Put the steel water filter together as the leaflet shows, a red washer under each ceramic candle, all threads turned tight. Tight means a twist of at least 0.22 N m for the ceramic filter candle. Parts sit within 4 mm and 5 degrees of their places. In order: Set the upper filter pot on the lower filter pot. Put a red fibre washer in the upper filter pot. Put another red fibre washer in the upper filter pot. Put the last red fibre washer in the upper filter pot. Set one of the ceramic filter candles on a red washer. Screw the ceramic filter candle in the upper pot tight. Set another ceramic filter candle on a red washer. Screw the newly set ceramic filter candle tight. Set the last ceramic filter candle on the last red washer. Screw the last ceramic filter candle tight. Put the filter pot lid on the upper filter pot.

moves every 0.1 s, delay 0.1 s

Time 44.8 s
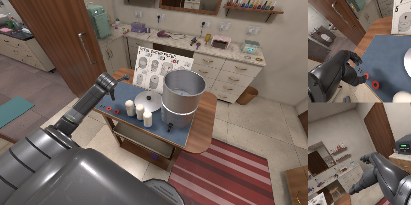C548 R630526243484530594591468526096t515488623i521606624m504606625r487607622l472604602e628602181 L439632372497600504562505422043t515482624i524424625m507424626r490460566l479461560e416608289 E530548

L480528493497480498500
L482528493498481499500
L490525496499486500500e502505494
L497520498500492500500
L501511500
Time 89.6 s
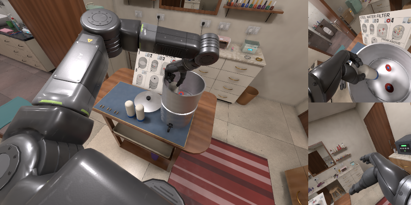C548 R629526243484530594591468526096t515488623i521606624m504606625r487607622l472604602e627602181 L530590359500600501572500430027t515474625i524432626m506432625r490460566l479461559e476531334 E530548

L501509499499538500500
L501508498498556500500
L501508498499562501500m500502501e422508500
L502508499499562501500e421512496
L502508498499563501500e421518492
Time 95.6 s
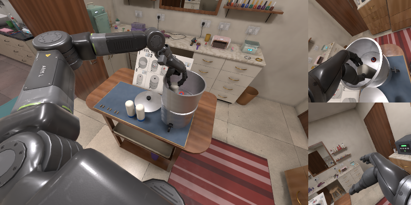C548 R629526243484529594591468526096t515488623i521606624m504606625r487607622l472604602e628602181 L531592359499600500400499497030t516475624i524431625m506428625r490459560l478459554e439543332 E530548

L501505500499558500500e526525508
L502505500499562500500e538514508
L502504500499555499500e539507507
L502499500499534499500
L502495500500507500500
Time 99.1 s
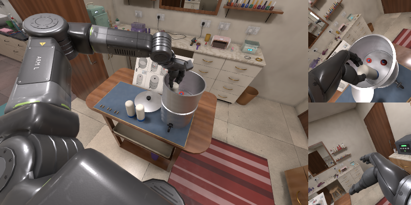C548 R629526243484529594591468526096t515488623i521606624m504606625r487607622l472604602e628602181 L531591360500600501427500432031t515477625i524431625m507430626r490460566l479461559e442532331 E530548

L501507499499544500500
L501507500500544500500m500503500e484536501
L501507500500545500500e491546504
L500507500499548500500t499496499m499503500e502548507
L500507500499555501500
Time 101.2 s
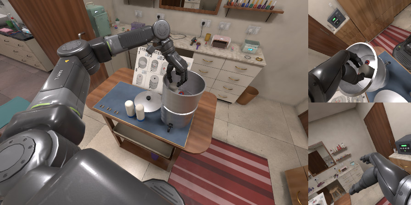C548 R629526243484530594591468526096t515488623i521606624m504606625r487607622l472604602e628601181 L530590359499600500407499537025t514473624i524431625m506433625r490460566l479461559e450550335 E530548

L502500498501450499500
L503500499500452499500m500499500
L503501499499454499500e475490489
L502501499500455500500
L502500498500454500500e490487494
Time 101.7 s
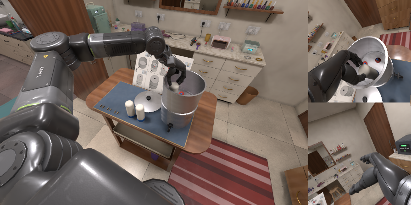C548 R630526243484530594591468526096t515488623i521606624m504606625r487607622l472604602e628602181 L530590360500600500411500455030t515476625i524431625m506431626r490460566l479461559e438543331 E530548

L502501498500451500500
L503501499500449500500
L503502499499445501500
L503501500499441501500e528493505
L502501500500438501500
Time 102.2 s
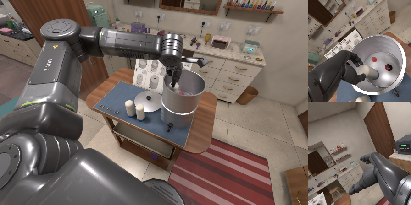C548 R629526243484530594591468526096t515488623i521606624m504606625r487607622l472604602e628601181 L530590359500600500467500406030t515476625i524431625m506431626r490460566l479461559e449536333 E530548

L502501500500438501500e534496502
L502502499499439501500e533487497
L502502499499444501500e529477492
L501505499500464501500e512482494
L501510499500490501500e489493499
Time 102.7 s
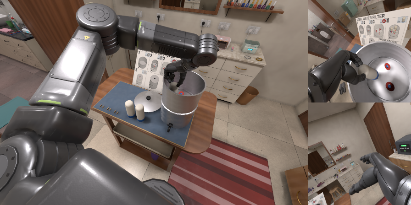C548 R629526243484530594591468526096t515488623i521606624m504606625r487607622l472604602e628601181 L530590359500600500563500423030t515476625i524431625m506431626r490460566l479461559e475528333 E530548

L500510500500522500500e462498503
L501508499499547500500m500501500e440503505
L501506499498559500500t499499500
L501506499499562501500m501502500
L502506499499562501500
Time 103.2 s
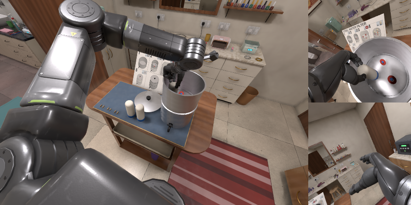C548 R629526243484529594591468526096t515488623i521606624m504606625r487607622l472604602e628601181 L530592360501600500521500402032t516477625i524431625m506429625r490460566l479461559e467526333 E530548

L501506498500562501500m500503501e422522493
L501506498500558500500t498497500e431522490
L501506499500553500500t498497499e441521489
L501506499499548500500m500504500e453521490
L501506500499545500500t497497499e463521492
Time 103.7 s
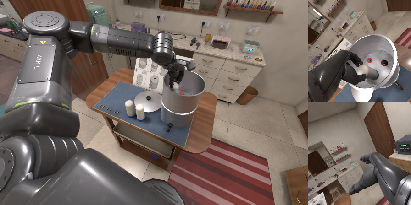C548 R629526243484529594591468526096t515488623i521606624m504606625r487607622l472604602e628602181 L531592360500600500431500428032t516477625i524431626m506429626r490460566l479461559e443531331 E530548

L501506500499543500500
L501506500500543500500m500504499e479532499
L500506500500545500500e487543503
L500506501499547500500t497496499e498547506
L500506501499552500500t497495499m500504499e511541508
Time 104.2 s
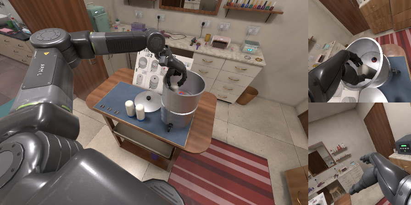C548 R629526243484529594591468526096t515488623i521606624m504606625r487607622l472604602e628602181 L531592359500600501400500494032t515477624i524431626m506430626r490460566l479461559e439541332 E530548

L501506501499558500500m500505499
L501506501500561500500
L501505501500558500500
L501500501500539500500m500506499
L502496501499513500500
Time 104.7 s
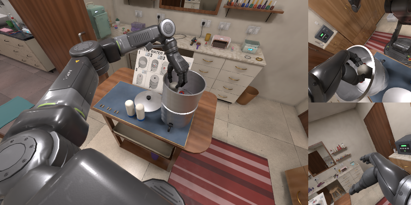C548 R629525243484530594591468526096t515488623i521606624m504606625r487607622l472604602e629601181 L530591359500600500437500577031t515476624i524431626m506429626r490460566l479461559e458551337 E530548

L501495501500481500500t497495500m500506499e468497497
L500498499500456501500t500498500m500504499e444497493
L499500498501443500500t502502501m500498500
L500501498501442500500e439495485
L501500499501445499500t502503501m500497501
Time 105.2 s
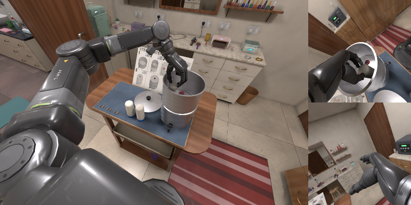C548 R629526243484530594591468526096t515488623i521606624m504606625r487607622l472604602e628601181 L530591359499600500407499536026t514473624i524431626m507433625r490460566l479461559e449550335 E530548

L503500499500449499500t501502500e458489485
L503500498500452499500
L503500499500454500500
L502502498500455500500e483491492
L502501498500454500500
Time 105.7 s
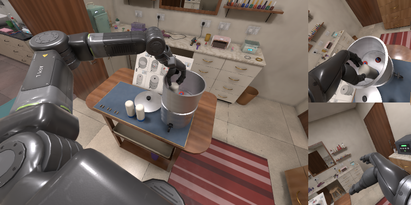C548 R630526243484530594591468526096t515488623i521606624m504606625r487607622l472604602e628602181 L530591359499600500408500460030t515476624i524431626m507431626r490460566l479461559e438542331 E530548

L502501498500452500500e500490498
L503501499500449500500
L503501500500444500500e520489503
L503501500499441500500
L502501500499439501500
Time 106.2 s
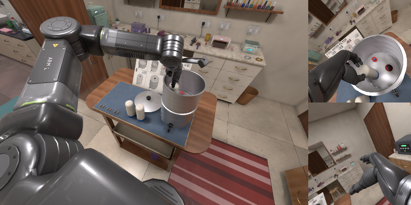C548 R629526243484530594591468526096t515488623i521606624m504606625r487607622l472604602e628602181 L530590359501600500479500402030t515476624i524431626m507431626r490460566l479461559e449535333 E530548

L502501499499439501500e534497502
L502502499500439501500e534488497
L502502500500445501500e526489496
L501506499500466501500
L501511499499493501500
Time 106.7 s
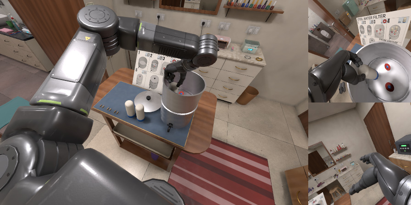C548 R629526243484530594591468526096t515488623i521606624m504606625r487607622l472604602e628601181 L530591359501600501570500428030t515476624i524431626m507431626r490460566l479461559e475529333 E530548

L500509499499524501500
L501507499499546500500m500501500e441499503
L501506499499557500500m500502500
L502506498499559501500
L502506498499559501500e422515496
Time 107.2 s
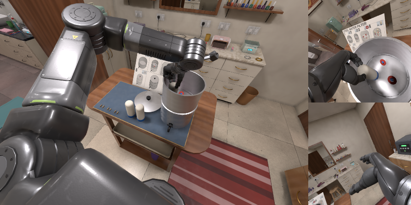C548 R629526243484529594591468526096t515488623i521606624m504606625r487607622l472604602e628601181 L530592360500600501522501402032t516477624i524431626m506429625r490460566l479461559e466528334 E530548

L501506499499559500500t498498500m500503500e424516491
L501506499499557500500
L501505498500554500500
L501506499500550500500
L501506500500545500500t498498500m500504500
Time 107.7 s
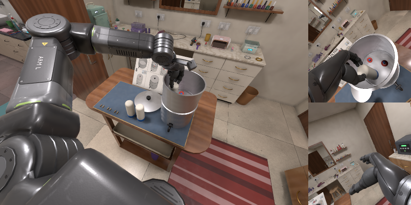C548 R629526243484529594591468526096t515488623i521606624m504606625r487607622l472604602e628601181 L531592359500600500433500426031t516476625i524431626m506429626r490460566l479461559e443533331 E530548

L501505500500538500500m500504499
L501505500500523500500t497497499m500504499
L501506500499509500500m500504499
Lm500505499
hold
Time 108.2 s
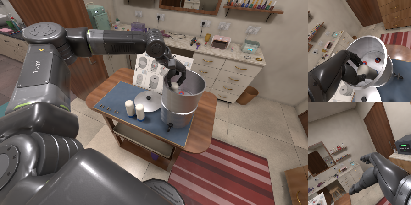C548 R629526243484529594591468526096t515488623i521606624m504606625r487607622l472604602e628601181 L531592360500600500408500460032t516477624i524431626m506430625r490460566l479461559e438537331 E530548

L500505500t497496500
Le482505494
hold
Lm499506499
Lt496497499i500499500m499505498
L501498500t496503499i500494500m499499499
